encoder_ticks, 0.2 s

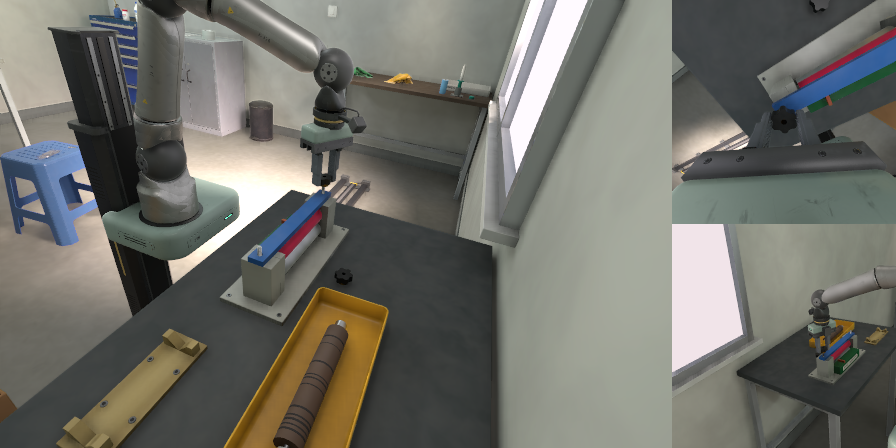R joints 12 9 19 104 -3 68 -147, 479 37 948, 0 0 -100, -42 -91 0, 35. Torso joints 353. Camera 738 -616 1270, -27 80 -53, 92 37 10
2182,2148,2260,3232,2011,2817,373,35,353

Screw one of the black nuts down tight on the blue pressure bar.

2182,2149,2260,3234,2010,2814,373,25,353
